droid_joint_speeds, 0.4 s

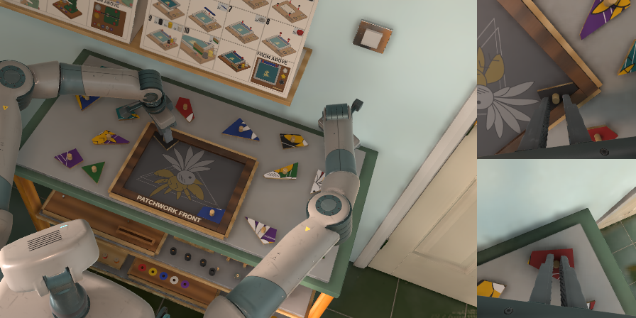R joints 95 28 -109 44 -92 66 51, 884 -407 51, 32 -19 -93, -53 -85 0, 12. L joints 104 25 -113 86 99 -64 24, 714 108 57, 16 -11 -98, 57 82 0, 24. Torso joints 602. Base. Camera -192 -312 1451, 54 11 -83, 34 -93 10

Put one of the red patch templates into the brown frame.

[0.19, 0.43, -0.02, 1.10, -0.14, -0.09, -0.02, 1.00, 0.08, 0.10, 0.01, 0.08, 0.20, -0.33, -0.72, 0.71, -0.001, 0.000, 0.000, 0.000]
